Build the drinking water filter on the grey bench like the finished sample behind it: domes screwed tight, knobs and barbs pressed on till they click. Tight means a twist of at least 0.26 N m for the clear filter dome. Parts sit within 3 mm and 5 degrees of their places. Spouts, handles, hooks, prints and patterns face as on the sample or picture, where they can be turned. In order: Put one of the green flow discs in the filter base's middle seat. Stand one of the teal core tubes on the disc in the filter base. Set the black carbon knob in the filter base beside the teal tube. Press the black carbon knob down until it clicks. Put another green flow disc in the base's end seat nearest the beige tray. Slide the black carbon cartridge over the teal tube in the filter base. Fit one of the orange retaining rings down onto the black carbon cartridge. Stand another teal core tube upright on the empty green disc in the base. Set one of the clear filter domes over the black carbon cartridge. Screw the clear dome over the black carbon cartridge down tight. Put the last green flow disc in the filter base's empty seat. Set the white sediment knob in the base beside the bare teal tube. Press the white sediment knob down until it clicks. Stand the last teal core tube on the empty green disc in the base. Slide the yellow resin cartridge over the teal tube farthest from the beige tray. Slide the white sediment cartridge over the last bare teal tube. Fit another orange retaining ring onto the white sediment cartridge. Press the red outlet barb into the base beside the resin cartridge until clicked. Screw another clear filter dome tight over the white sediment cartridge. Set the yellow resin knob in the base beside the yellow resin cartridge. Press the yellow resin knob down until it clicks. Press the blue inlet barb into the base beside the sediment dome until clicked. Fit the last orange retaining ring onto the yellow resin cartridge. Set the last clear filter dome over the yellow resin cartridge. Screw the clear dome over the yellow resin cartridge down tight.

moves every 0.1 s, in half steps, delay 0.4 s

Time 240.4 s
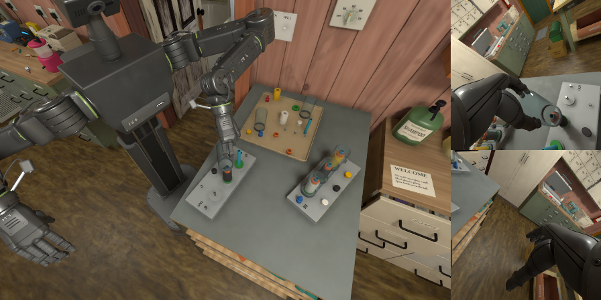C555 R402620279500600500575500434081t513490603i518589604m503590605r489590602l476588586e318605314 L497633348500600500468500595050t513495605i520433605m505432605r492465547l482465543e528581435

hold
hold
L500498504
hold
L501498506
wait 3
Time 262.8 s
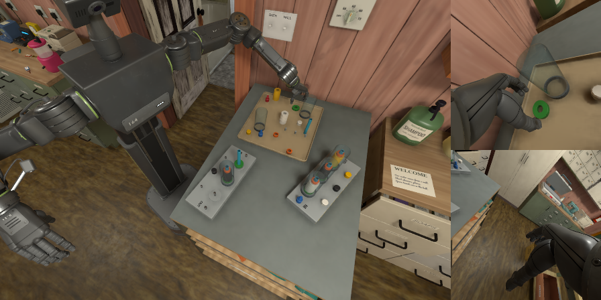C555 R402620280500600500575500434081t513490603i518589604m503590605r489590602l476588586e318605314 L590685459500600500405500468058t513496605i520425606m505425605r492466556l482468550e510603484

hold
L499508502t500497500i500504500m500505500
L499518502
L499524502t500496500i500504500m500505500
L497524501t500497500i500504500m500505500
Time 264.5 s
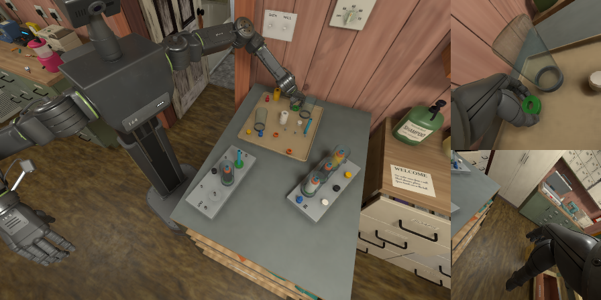C555 R402620280500600500575500434081t513490603i518589604m503590605r489590602l476588586e318605314 L590694459500600500405500468034t513487605i520440606m505440606r492466556l482468550e514605479

L499422502i499506499r500500498l501500498
L497390501m500506498r500500498l500500498
L497368501i499507499r500500498l500500498
L496356500500502500500r500500498l500500498
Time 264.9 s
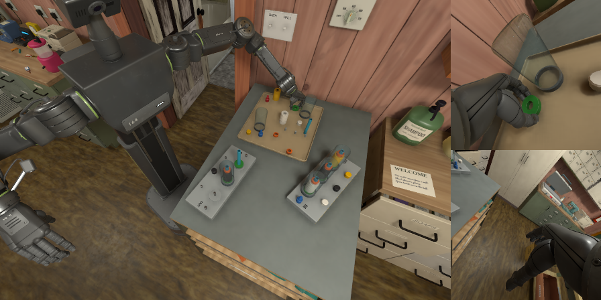C555 R402620280500600500575500434081t513490603i518589604m503590605r489590602l476588586e318605314 L590694459500600500405500468033t512486604i520441605m505441605r492466554l482467549e514605479

L492358490500508500500
L482364472500518500500r500500498l500499498e464496532
L465386446500526500500e472500523
L448414416500532500500e479502515
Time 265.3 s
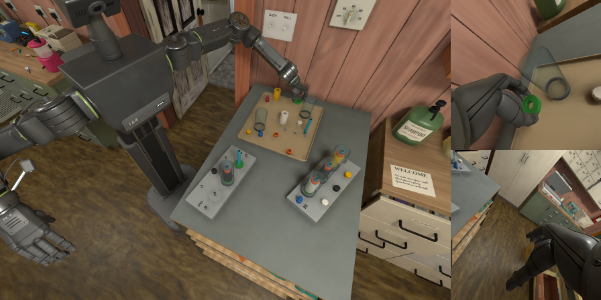C555 R402620280500600500575500434081t513490603i518589604m503590605r489590602l476588586e318605314 L590679459500600500405500468032t513485604i520441605m505441605r492466552l482467546e509602486

L436444395500534500500t502487498r500499498l500499499e490500505
L427468382500536500500
L423484377500536500500
L418492377499534502500
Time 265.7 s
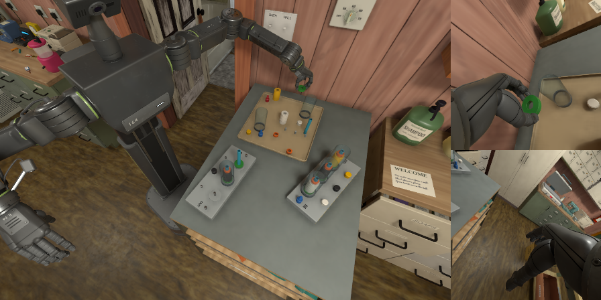C555 R402620280500600500575500434081t513490603i518589604m503590605r489590602l476588586e318606313 L588658455500600500403500475032t513486604i520441605m505441605r492466549l482466544e503601491

L416498376499534502500r499499499
L415500378499532502500
L414500379499532502500
L412500380499532502500
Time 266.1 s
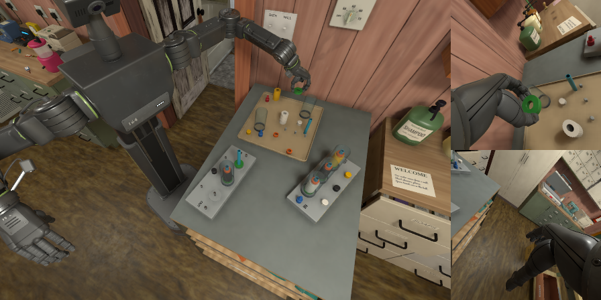C555 R402620280500600500575500434081t513490603i518589604m503590605r489590602l476588586e318605314 L578650438501600500400501494032t513486604i520441605m505441605r492465548l482465543e502601492

L409500381499530502500
L408500382499528502500
L408500385499528502500e553490436
Re500498500 L407500387499528502500e552486426
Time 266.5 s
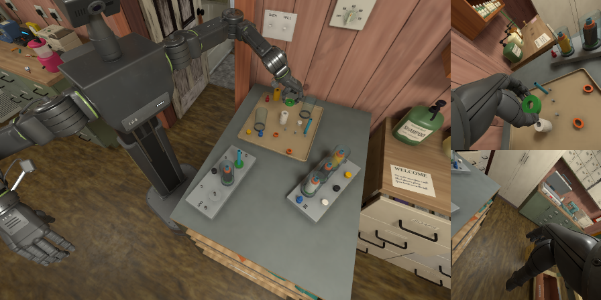C555 R402620280500600500575500434081t513490603i518589604m503590605r489590602l476588586e318605314 L565650418501600501401501512032t513486604i520441605m505441605r491465547l482465543e506600488

L406500389499526502500
L405500390498524499500
L403500391500524500500
L400500392499522502500e549472385
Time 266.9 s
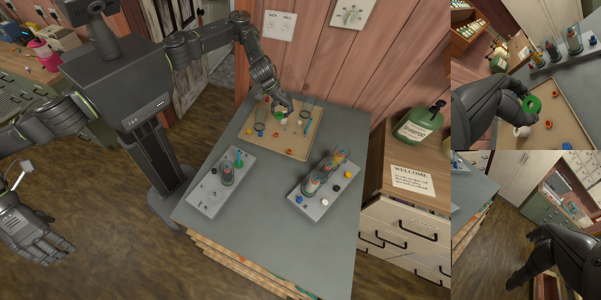C555 R402620280500600500575500434081t513490603i518589604m503590605r489590602l476588586e318605314 L551650399500600501404500528032t513486604i520441605m505441605r491465547l482465543e513599480

L399498393499522502500e543452369
L397498397499520502500e534430361
L397498400500520500500e519418347
L397498400500518500500e502412339
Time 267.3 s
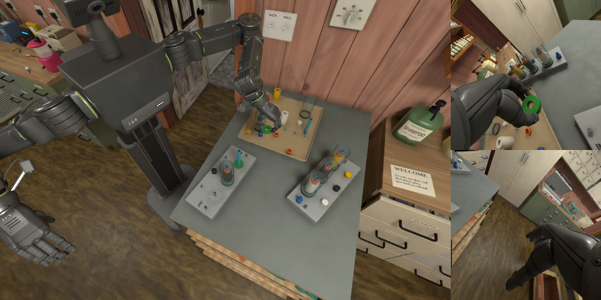C555 R402620279500600500575500434081t513490603i518589604m503590605r489590602l476588586e318605314 L536650381501600501409500541032t513486604i520441605m505441605r491465547l482465543e522597466

L396500401500518500500e482406334
L396500401500516500500e463412332
L394506405499516502500e446424336
L393512406499514502500e437448342
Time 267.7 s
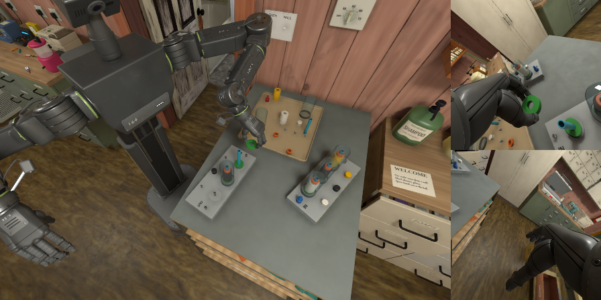C555 R402620279500600500575500434081t513490603i518589604m503590605r489590602l476588586e318605314 L519650363500600500414500552032t513486604i520441605m505441605r491465547l482465543e529588444

L396530413499514502500e441484356
L405552421498512499500e448522370
L426580441498510499500
L452604464497508501500
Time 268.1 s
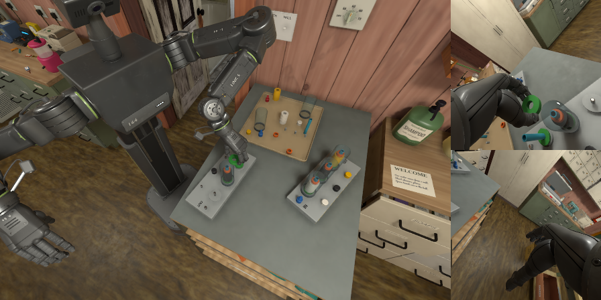C555 R402620279500600500575500434081t513490603i518589604m503590605r489590602l476588586e318605314 L503651347500600501419500559032t513486604i520441605m505441605r491465547l482465543e524574416

L475610483
L490598496
L498570503
L500538504
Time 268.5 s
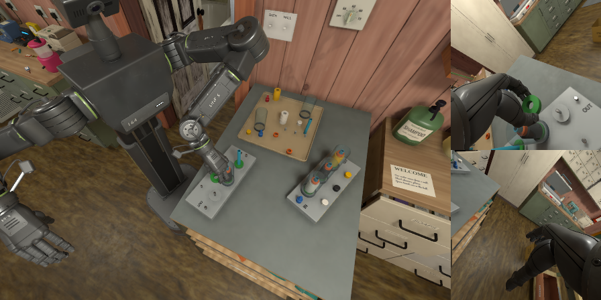C555 R402620279500600500575500434081t513490603i518589604m503590605r489590602l476588586e318605314 L487658333501600501424500565032t513486604i520441605m505441605r491465547l482465543e515574394

L500516504
hold
hold
hold
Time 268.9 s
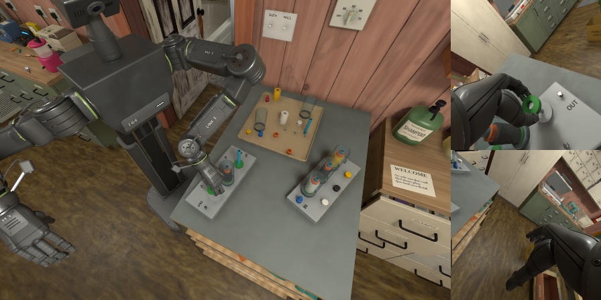C555 R402620279500600500575500434081t513490603i518589604m503590605r489590602l476588586e318605314 L484674331500600500425500566032t513486604i520441605m505441605r491465547l482465543e514587387

hold
hold
hold
L502498504
hold
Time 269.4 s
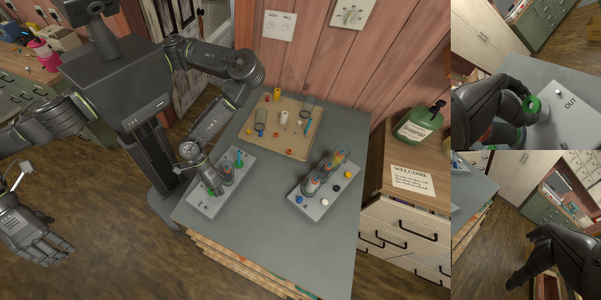C555 R402620279500600500575500434081t513490603i518589604m503590605r489590602l476588586e318605314 L484676331500600500425500566032t513486604i520441605m505441605r491465547l482465543e514589387

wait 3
L502510504t500489498i500506498m499505499r500499500
L507520504t500490499i500505499m499504499
L507534504t500491499
L505540503t501492499m500503499
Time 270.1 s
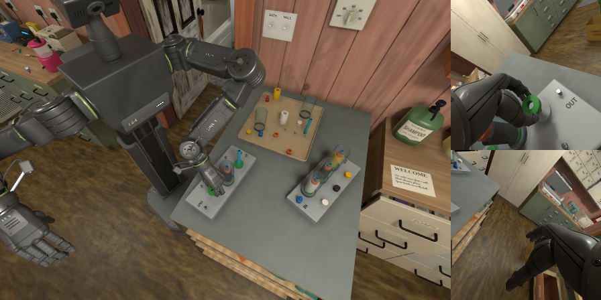C555 R402620279500600500575500434081t513490603i518589604m503590605r489590602l476588586e318605314 L485676331500600500425500566032t513486604i520441605m505441605r491465547l482465543e515589387

L501538503t501493499i499505499
L500528504m501502500r500500501l500500501
L498516503
L501508503500500500500i499504499
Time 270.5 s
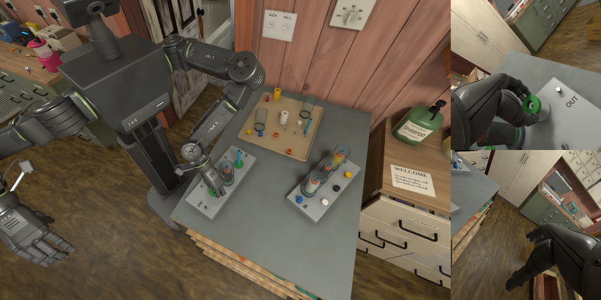C555 R402620279500600500575500434081t513490603i518589604m503590605r489590602l476588586e318605314 L486679331500600500425500566032t513486605i520441605m504441605r491464547l482465543e515591387

L499502502t501493499r500501501
Lm500503499
Lt501494499l501500501
hold
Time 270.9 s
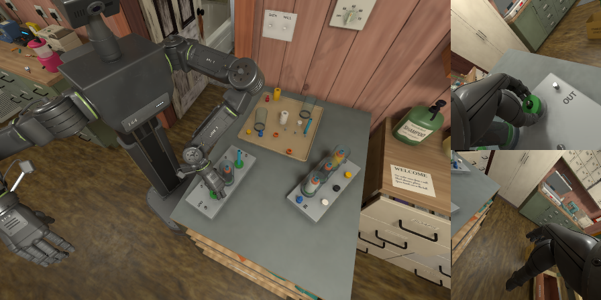C555 R402620279500600500575500434081t513490603i518589604m503590605r489590602l476588586e318605314 L486684331500600500425500566032t513486604i520441605m505441606r491464548l482465544e515595386

L501500503
L501504503
L501506503
L501506503
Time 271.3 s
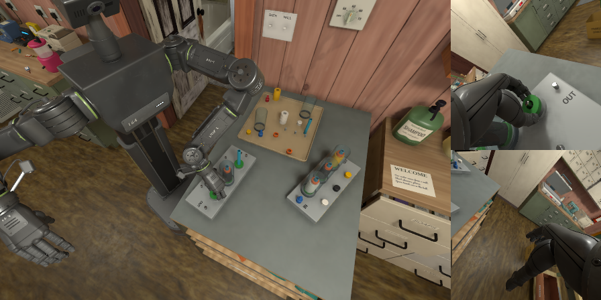C555 R402620279500600500575500434081t513490603i518589604m503590605r489590602l476588586e318605314 L486684331500600500425500566033t513486604i520441605m505441605r492465549l482465544e515595386

hold
hold
hold
Lt500495500i500503500m500502500
Lt500498500i500501500m500501500
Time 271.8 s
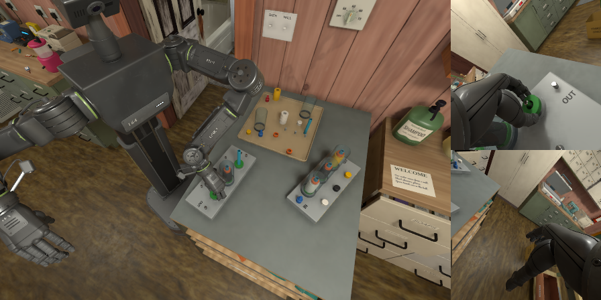C555 R402620279500600500575500434081t513490603i518589604m503590605r489590602l476588586e318605314 L486685331500600500425500566033t513486604i520441605m505441605r491465549l482465545e515596386

Lt500501500i500499500m500499500
Lt500501500m500498500
Lt500502500i500498500m500498500
Lt500502500i500497500m500497500
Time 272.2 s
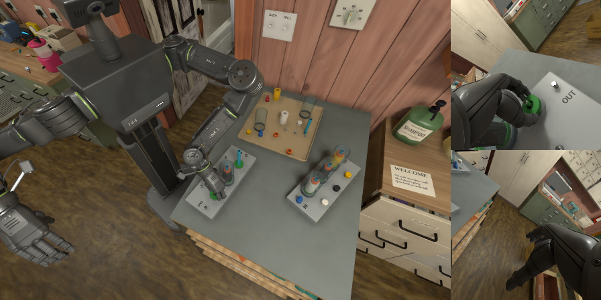C555 R402620279500600500575500434081t513490603i518589604m503590605r489590602l476588586e318605314 L486685331500600500425500566033t513486604i520441605m505441605r492465549l482465545e515596386

Lt500505500i500493500m500493500r500500501l500500501
Lt500503500m500493500l500502502
Lt500501500i500495500r500500502l500501503
Lt500499500l500500502
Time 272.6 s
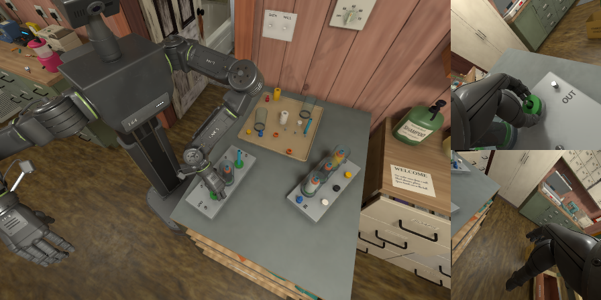C555 R402620279500600500575500434081t513490603i518589604m503590605r489590602l476588586e318605314 L486685331500600500425500566036t513488605i520439605m505439606r492465549l482465545e515596386

Lr500500502l500500501
Ll500500501
Lr500500502l500500501
Ll500500501
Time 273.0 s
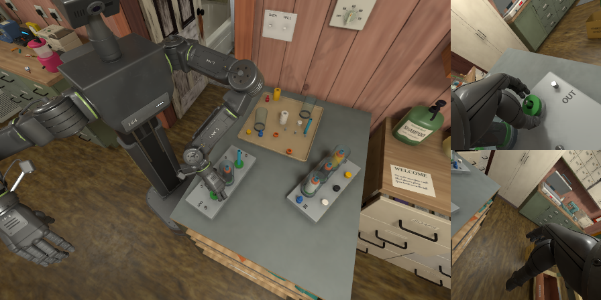C555 R402620279500600500575500434081t513490603i518589604m503590605r489590602l476588586e318605314 L486685331500600500425500566047t513491605i520432605m505432606r492465551l482467547e515596386

Lr500500502l500500501
hold
Ll501500501
L500486504t500501500i500499500m500498500r500501501
L500462504e499466502
L501426503l500501501
L502392504500496500500
L511372513500490500500e508406537
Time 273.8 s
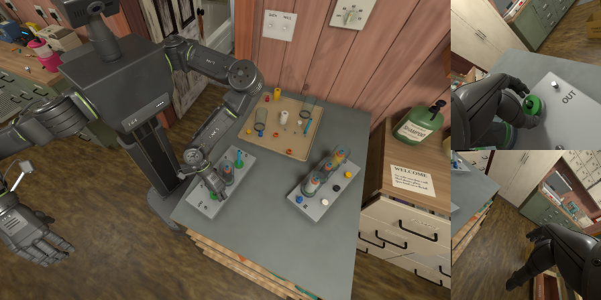C555 R402620279500600500575500434081t513490603i518589604m503590605r489590602l476588586e318605314 L486685331500600500425500566046t513490605i520431605m505432606r492465554l482467549e515596386

L528366531500482500500e500384549
L550380552500478500500e505386571
L574404574500474500500e517408595
L592434591502472501500e530442615
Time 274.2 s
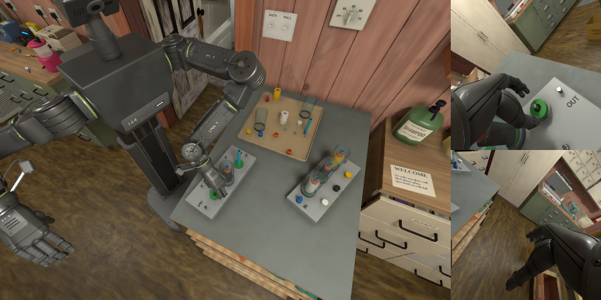C555 R402620279500600500575500434081t513490603i518589604m503590605r489590602l476588586e318605314 L486676331500600500425500566048t513491605i520431605m505430606r492466555l482467550e515589388

L602458602502472501500e536468625
L608480606502472501500e535488630
L609494609501472498500e531502629
L609506609501472498500e530522635
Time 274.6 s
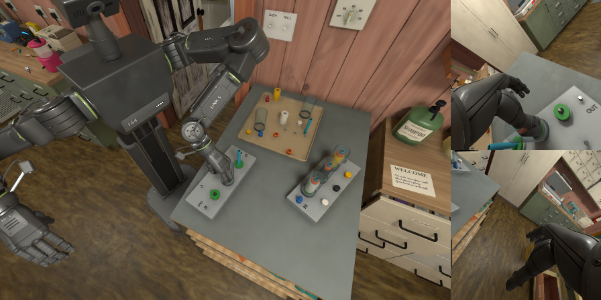C555 R402620279500600500575500434081t513490603i518589604m503590605r489590602l476588586e318605314 L492657337500600499418500558048t513491605i520431605m505430606r492466555l482467550e517572398

L609512609501472498500
L609516609501470498500
L609520609501470498500
L609522609500472500500e497564632
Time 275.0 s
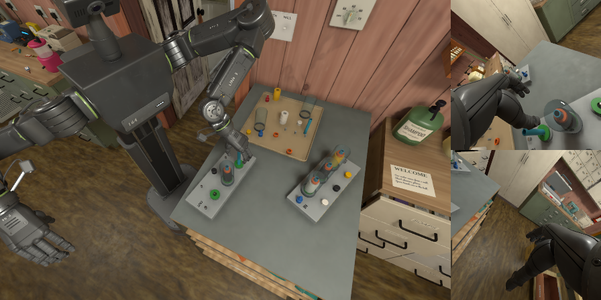C555 R402620279500600500575500434081t513490603i518589604m503590605r489590602l476588586e318605314 L509652353499600499410500545048t513491605i520431605m505430606r492466555l482467550e523568419

L610522607500472500500e489582632
L609522609503472499500e482594629
L609522609503472499500e473588617
L609522609501472498500e466576601
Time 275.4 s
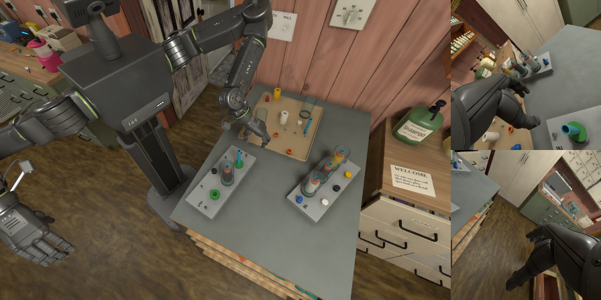C555 R402620279500600500575500434081t513490603i518589604m503590605r489590602l476588586e318605314 L526653370500600499405500530048t513491605i520431605m505430606r492466555l482467550e526574441

L608522611501472498500e464558581
L607522608501472498500e467546565
L606524607501472498500e471534550
L607530605501472498500e480528537
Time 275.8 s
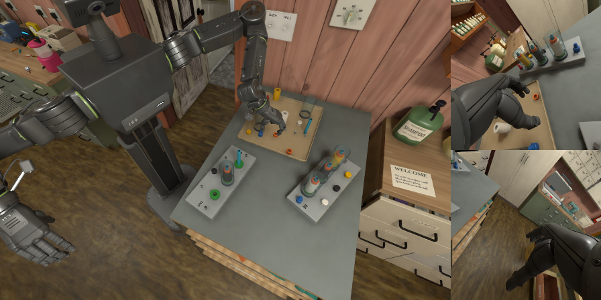C555 R402620280500600500575500434081t513490603i518589604m503590605r489590602l476588586e318605314 L544657387499600500401499515048t513491605i520431605m505430606r492466555l482467550e523587462

L605536604501472498500e488520523
L603546600501472498500e496516510
L599558596501472498500
L588576587499472497500
